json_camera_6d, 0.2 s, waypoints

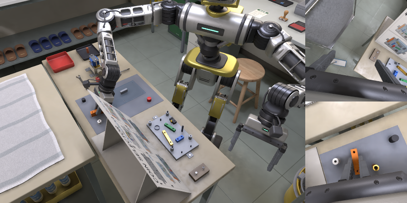R -252 41 1038, -39 76 51, -46 -64 61, 15. L 301 170 697, -27 89 37, -83 -41 39, 110. Base. Camera 803, 0 -69 -73
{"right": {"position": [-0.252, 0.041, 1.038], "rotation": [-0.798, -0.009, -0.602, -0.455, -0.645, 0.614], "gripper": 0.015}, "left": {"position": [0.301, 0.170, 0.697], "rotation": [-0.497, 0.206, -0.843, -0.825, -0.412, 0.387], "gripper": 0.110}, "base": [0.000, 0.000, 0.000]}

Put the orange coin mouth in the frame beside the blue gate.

{"right": {"position": [-0.250, 0.028, 1.026], "rotation": [-0.798, -0.009, -0.602, -0.455, -0.645, 0.614], "gripper": 0.000}, "left": {"position": [0.301, 0.170, 0.697], "rotation": [-0.497, 0.205, -0.843, -0.825, -0.412, 0.387], "gripper": 0.110}, "base": [0.000, 0.000, 0.000]}
